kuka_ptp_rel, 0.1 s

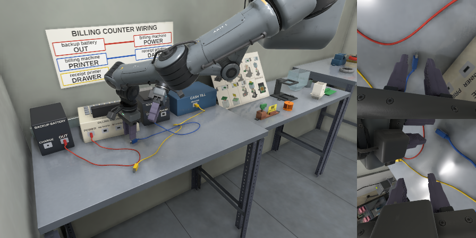R joints 15 6 -21 90 -67 -47 92, 474 33 123, 23 60 -76, 10 -79 -60, 40. L joints 57 9 -72 50 -67 -30 -12, 570 61 59, 10 -8 -99, 77 -62 13, 31. Torso joints 588. Base. Camera 250 851 560, 12 -88 -46, -99 -13 -1

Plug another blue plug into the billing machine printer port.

L: GRIP(16.0)
